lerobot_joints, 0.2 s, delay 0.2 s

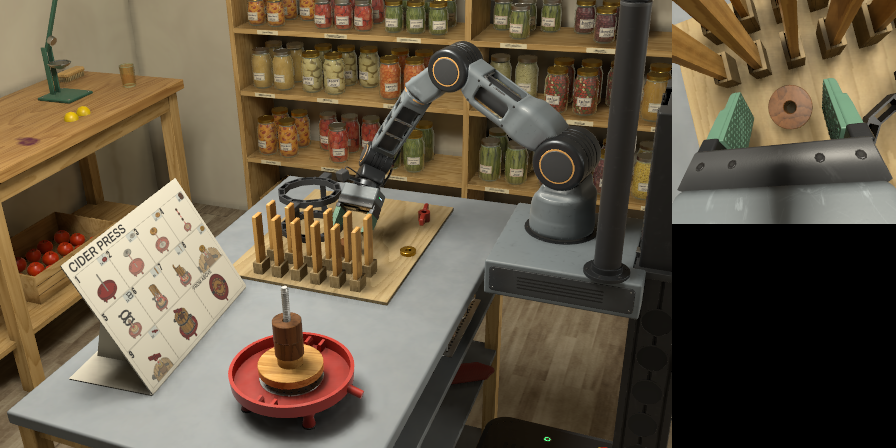R joints 11 52 95 59 57 41, 550 42 83, 8 72 -69, 99 -11 0, 74. Torso joints 591. Base. Camera -196 1665 971, 39 -81 -44, -91 -41 -5
{"j1.pos": 11.1, "j2.pos": 51.6, "j3.pos": 94.7, "j4.pos": 59.2, "j5.pos": 57.3, "j6.pos": 40.8, "grip.pos": 78, "t1.pos": 591.4, "forward.pos": 0.0, "left.pos": 0.0, "turn_left.pos": 0.0}

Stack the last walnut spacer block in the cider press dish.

{"j1.pos": 11.0, "j2.pos": 52.9, "j3.pos": 94.0, "j4.pos": 59.6, "j5.pos": 56.9, "j6.pos": 40.3, "grip.pos": 78, "t1.pos": 591.4, "forward.pos": 0.0, "left.pos": 0.0, "turn_left.pos": 0.0}
